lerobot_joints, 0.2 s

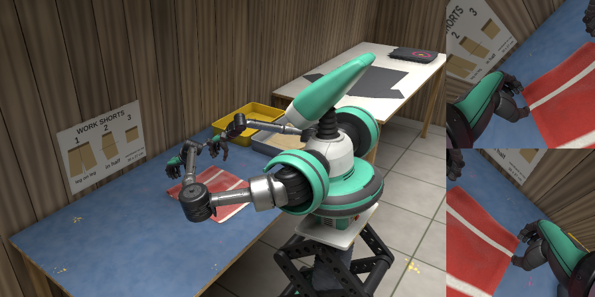R joints 62 31 -54 96 35 -80 45, 598 -102 102, -1 1 -100, 100 7 -1, 41, tips 15 19 124, 21 75 125, 4 75 126, -13 76 122, -28 78 109. L joints 80 40 -76 93 50 -67 47, 613 126 105, 0 0 -100, -99 14 0, 39, tips 15 -20 124, 21 -74 125, 4 -74 125, -12 -74 122, -28 -77 109. Torso joints 236. Base. Camera -410 1087 1035, 55 -67 -50, -78 -63 -3
{"right_j1.pos": 62.3, "right_j2.pos": 31.4, "right_j3.pos": -53.6, "right_j4.pos": 95.6, "right_j5.pos": 35.1, "right_j6.pos": -80.3, "right_j7.pos": 44.5, "right_grip.pos": 43, "right_thumb_x.pos": 14.7, "right_thumb_y.pos": 19.2, "right_thumb_z.pos": 124.4, "right_index_x.pos": 21.3, "right_index_y.pos": 75.4, "right_index_z.pos": 125.3, "right_middle_x.pos": 4.1, "right_middle_y.pos": 75.1, "right_middle_z.pos": 125.5, "right_ring_x.pos": -12.7, "right_ring_y.pos": 75.6, "right_ring_z.pos": 122.1, "right_little_x.pos": -27.8, "right_little_y.pos": 78.0, "right_little_z.pos": 109.5, "left_j1.pos": 80.2, "left_j2.pos": 40.5, "left_j3.pos": -75.8, "left_j4.pos": 93.0, "left_j5.pos": 50.4, "left_j6.pos": -66.5, "left_j7.pos": 47.4, "left_grip.pos": 41, "left_thumb_x.pos": 14.9, "left_thumb_y.pos": -20.0, "left_thumb_z.pos": 124.1, "left_index_x.pos": 20.6, "left_index_y.pos": -74.2, "left_index_z.pos": 125.0, "left_middle_x.pos": 4.2, "left_middle_y.pos": -74.0, "left_middle_z.pos": 125.2, "left_ring_x.pos": -12.2, "left_ring_y.pos": -74.4, "left_ring_z.pos": 122.0, "left_little_x.pos": -27.5, "left_little_y.pos": -76.6, "left_little_z.pos": 109.0, "t1.pos": 236.3, "forward.pos": 0.0, "left.pos": 0.0, "turn_left.pos": 0.0}

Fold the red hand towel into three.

{"right_j1.pos": 61.4, "right_j2.pos": 32.2, "right_j3.pos": -53.8, "right_j4.pos": 97.9, "right_j5.pos": 34.0, "right_j6.pos": -81.1, "right_j7.pos": 46.1, "right_grip.pos": 75, "right_thumb_x.pos": 14.7, "right_thumb_y.pos": 1.2, "right_thumb_z.pos": 124.4, "right_index_x.pos": 21.3, "right_index_y.pos": 92.4, "right_index_z.pos": 125.3, "right_middle_x.pos": 4.1, "right_middle_y.pos": 93.1, "right_middle_z.pos": 125.5, "right_ring_x.pos": -12.7, "right_ring_y.pos": 90.6, "right_ring_z.pos": 122.1, "right_little_x.pos": -27.8, "right_little_y.pos": 94.0, "right_little_z.pos": 107.5, "left_j1.pos": 79.7, "left_j2.pos": 41.6, "left_j3.pos": -75.8, "left_j4.pos": 94.9, "left_j5.pos": 50.0, "left_j6.pos": -66.8, "left_j7.pos": 48.1, "left_grip.pos": 73, "left_thumb_x.pos": 14.9, "left_thumb_y.pos": -2.0, "left_thumb_z.pos": 124.2, "left_index_x.pos": 20.6, "left_index_y.pos": -91.2, "left_index_z.pos": 125.0, "left_middle_x.pos": 4.2, "left_middle_y.pos": -92.0, "left_middle_z.pos": 125.1, "left_ring_x.pos": -12.2, "left_ring_y.pos": -92.4, "left_ring_z.pos": 122.0, "left_little_x.pos": -27.5, "left_little_y.pos": -93.6, "left_little_z.pos": 108.0, "t1.pos": 236.3, "forward.pos": 0.1, "left.pos": 0.0, "turn_left.pos": 0.0}
